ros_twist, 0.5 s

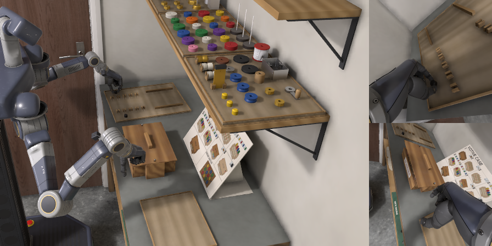R 423 -298 973, 0 0 -100, 68 74 0, 42, tips 15 8 124, 15 86 126, 7 43 74, -10 40 66, -21 39 60. L 453 524 844, 0 1 -100, -98 -22 0, 5, tips 15 -33 124, 16 -61 125, 6 -44 73, -10 -40 64, -21 -39 58. Base. Camera 269 -1533 2026, 23 80 -56, 97 -24 5

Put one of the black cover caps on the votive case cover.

right_twist: {linear: {x: 0.000, y: 0.000, z: 0.000}, angular: {x: 0.00, y: 0.00, z: 0.00}}
right_gripper: {position: 0.042}
right_thumb: {thumb_x: 0.000, thumb_y: 0.000, thumb_z: 0.000}
right_index: {index_x: 0.000, index_y: 0.000, index_z: 0.000}
right_middle: {middle_x: 0.000, middle_y: 0.000, middle_z: 0.000}
right_ring: {ring_x: 0.000, ring_y: 0.000, ring_z: 0.000}
right_little: {little_x: 0.000, little_y: 0.000, little_z: 0.000}
left_twist: {linear: {x: 0.000, y: -0.002, z: 0.112}, angular: {x: 0.00, y: 0.00, z: 0.00}}
left_gripper: {position: 0.000}
left_thumb: {thumb_x: 0.000, thumb_y: -0.003, thumb_z: -0.001}
left_index: {index_x: 0.000, index_y: 0.003, index_z: -0.001}
left_middle: {middle_x: 0.000, middle_y: -0.001, middle_z: -0.009}
left_ring: {ring_x: 0.000, ring_y: 0.000, ring_z: -0.008}
left_little: {little_x: 0.000, little_y: 0.000, little_z: -0.005}
cmd_vel: {linear: {x: 0.000, y: 0.000}, angular: {z: 0.000}}
